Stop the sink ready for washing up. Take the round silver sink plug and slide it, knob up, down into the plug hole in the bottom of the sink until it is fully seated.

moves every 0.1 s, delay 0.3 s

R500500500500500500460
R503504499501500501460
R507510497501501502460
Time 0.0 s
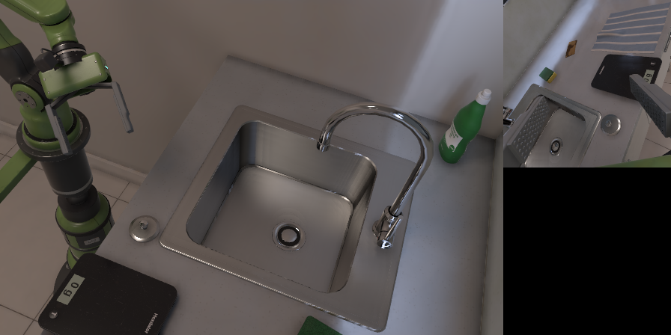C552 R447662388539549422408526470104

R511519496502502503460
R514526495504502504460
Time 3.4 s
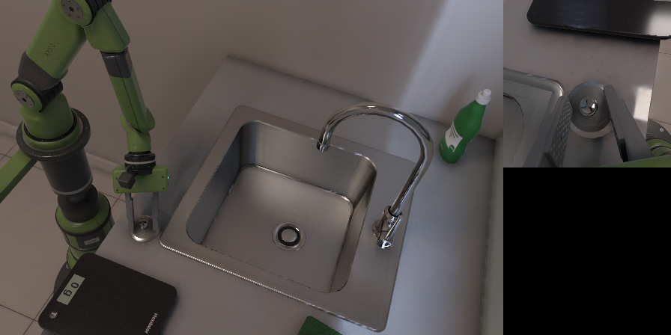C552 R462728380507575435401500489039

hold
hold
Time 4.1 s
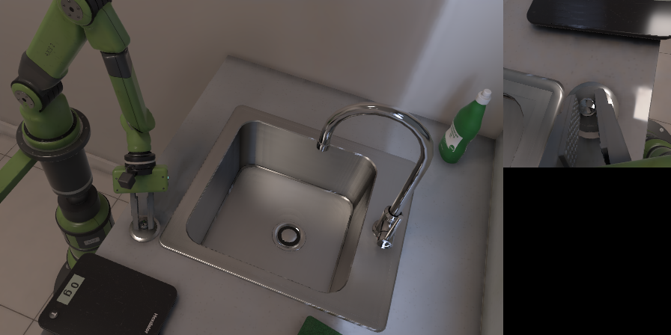C552 R462728380507576435401500489019

R533470508500489500500
R545474510500485500500
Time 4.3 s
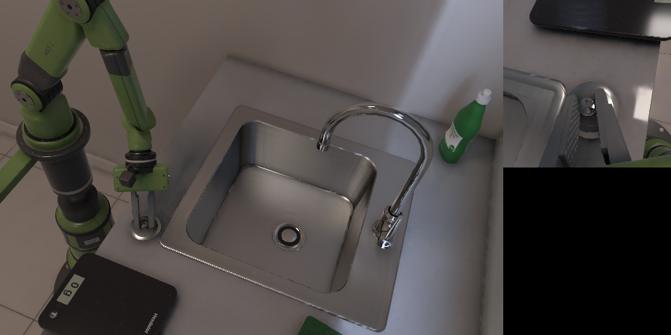C552 R463726380507576435401500489019

R554484513500482500500
R559496514500481500500
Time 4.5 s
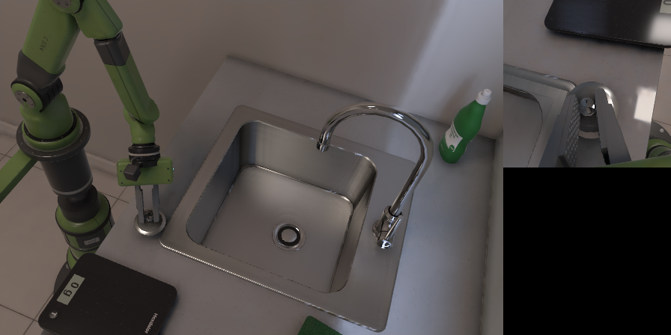C552 R467720381510576435401500485019

R558509514500480500500
R557519514500479500500
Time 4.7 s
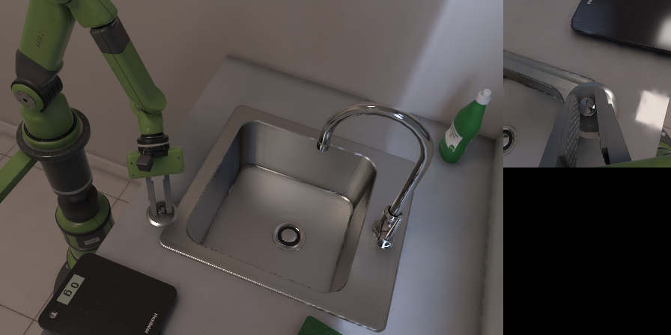C552 R478714384518576437404500473019

R553527514500479499500
R550532514500480499500
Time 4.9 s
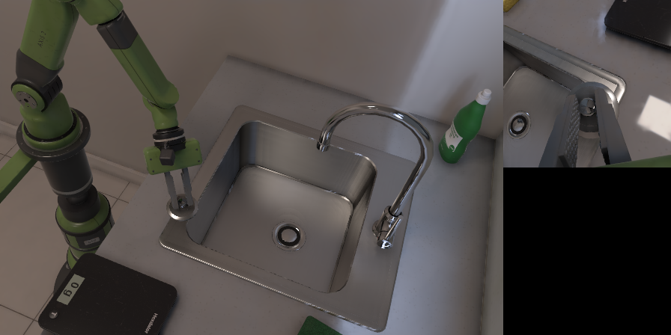C552 R486713386524576439407500463019

R548536514500480500500
R546538513500481500500
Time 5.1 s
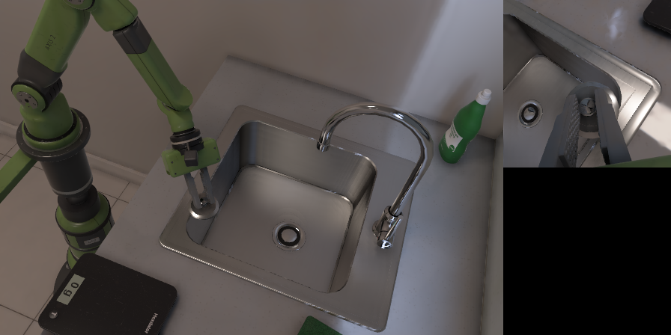C552 R498717390532576443413499450019

R541537512501482499500
R536535511501485499500
